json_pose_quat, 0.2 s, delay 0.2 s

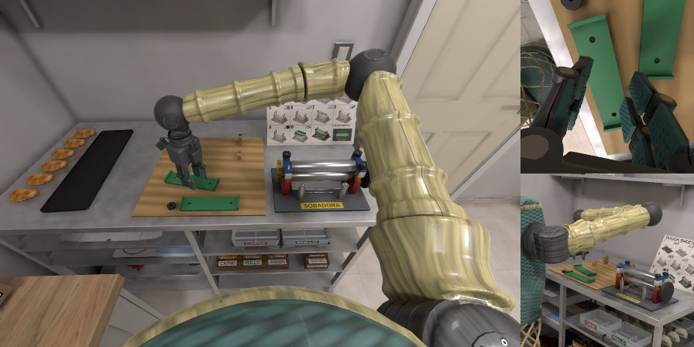R 644 25 993, -1 0 -100, 65 -76 -1, 41. Base. Head -19 45. Camera 127 -27 1492, 66 -23 -71, -32 -95 0
{"arm": {"position": [0.644, 0.025, 0.993], "rotation": [0.002, -0.937, -0.348, 0.005], "gripper": 0.041}, "base": [0.000, 0.000, 0.000], "head": [-0.330, 0.791]}

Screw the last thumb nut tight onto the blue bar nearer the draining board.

{"arm": {"position": [0.648, 0.114, 0.944], "rotation": [0.004, -0.834, -0.552, 0.001]}}
